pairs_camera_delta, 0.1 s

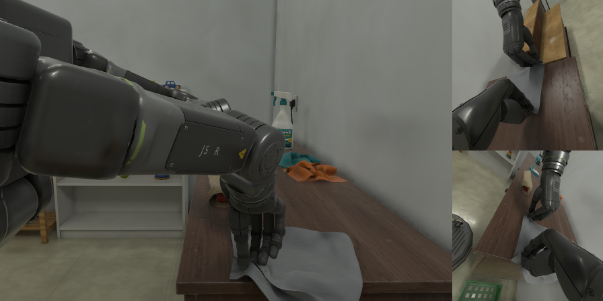R 30 167 568, -1 98 18, 23 -18 96, 0, tips 16 39 124, 22 54 126, 4 53 125, -12 48 121, -27 50 109. L 25 140 713, 3 98 21, -56 -15 81, 0, tips 9 -42 124, 18 -48 125, 3 -49 126, -12 -47 122, -28 -49 109. Base. Camera 1108, 1 -98 -18

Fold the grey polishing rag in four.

R: position x=-15 y=+1 z=+10 thumb thumb_x=+2 thumb_y=+19 thumb_z=-7 index index_x=-2 index_y=-12 index_z=-5 middle middle_x=+0 middle_y=-5 middle_z=-2 ring ring_x=+0 ring_y=+0 ring_z=+0 little little_x=+0 little_y=+0 little_z=+0 | L: position x=-15 y=+2 z=+10 rotation rx=+0.0 ry=+0.0 rz=+0.1 thumb thumb_x=+8 thumb_y=-20 thumb_z=-8 index index_x=+1 index_y=+11 index_z=-5 middle middle_x=+1 middle_y=+7 middle_z=-4 ring ring_x=+0 ring_y=-1 ring_z=+0 little little_x=+0 little_y=-1 little_z=+0 | base forward=+0 left=+0 turn_left=+0.0
